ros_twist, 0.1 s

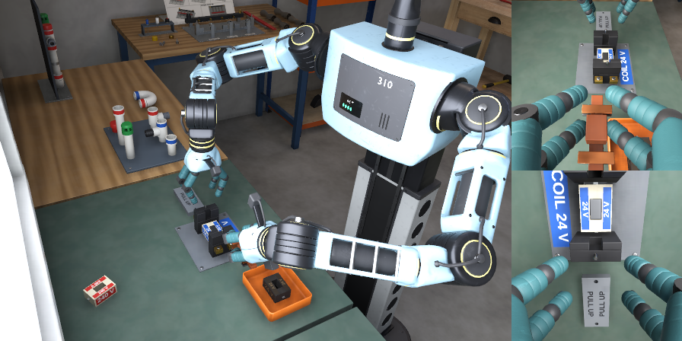R 416 -228 115, 0 0 -100, 98 -20 0, 48, tips 19 -33 131, 19 32 131, -19 32 131, -19 -32 130. L 487 16 176, -16 -76 -63, -98 20 0, 15, tips 19 15 131, 19 -16 131, -19 -16 131, -19 16 131. Base. Camera 917 518 815, -55 -61 -58, -76 64 5

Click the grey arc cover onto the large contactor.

right_twist: {linear: {x: -0.040, y: -0.190, z: -0.091}, angular: {x: 0.00, y: 0.00, z: 0.00}}
right_gripper: {position: 0.049}
right_thumb: {thumb_x: 0.000, thumb_y: 0.000, thumb_z: 0.000}
right_index: {index_x: 0.000, index_y: 0.000, index_z: 0.000}
right_middle: {middle_x: 0.000, middle_y: 0.000, middle_z: 0.000}
right_ring: {ring_x: 0.000, ring_y: 0.000, ring_z: 0.000}
left_twist: {linear: {x: -0.067, y: -0.210, z: -0.045}, angular: {x: 0.08, y: -0.01, z: -0.01}}
left_gripper: {position: 0.015}
left_thumb: {thumb_x: 0.000, thumb_y: 0.000, thumb_z: 0.000}
left_index: {index_x: 0.000, index_y: 0.000, index_z: 0.000}
left_middle: {middle_x: 0.000, middle_y: 0.000, middle_z: 0.000}
left_ring: {ring_x: 0.000, ring_y: 0.000, ring_z: 0.000}
cmd_vel: {linear: {x: 0.000, y: 0.000}, angular: {z: 0.00}}
